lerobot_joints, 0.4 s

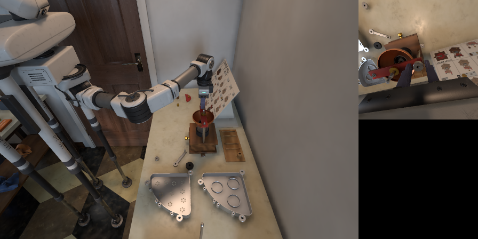R joints 37 97 -84 86 -84 97 -127, 804 64 231, -1 -1 -100, 6 100 -1, 33. Torso joints 668. Base. Camera 720 -667 786, -4 74 -67, 100 1 -5
{"j1.pos": 36.5, "j2.pos": 96.6, "j3.pos": -84.4, "j4.pos": 85.6, "j5.pos": -83.7, "j6.pos": 96.8, "j7.pos": -126.9, "grip.pos": 30, "t1.pos": 667.6, "forward.pos": 0.0, "left.pos": 0.0, "turn_left.pos": 0.0}

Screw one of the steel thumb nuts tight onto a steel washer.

{"j1.pos": 36.6, "j2.pos": 96.3, "j3.pos": -84.1, "j4.pos": 85.8, "j5.pos": -84.3, "j6.pos": 97.0, "j7.pos": -141.3, "grip.pos": 0, "t1.pos": 667.6, "forward.pos": 0.1, "left.pos": -0.1, "turn_left.pos": 0.0}
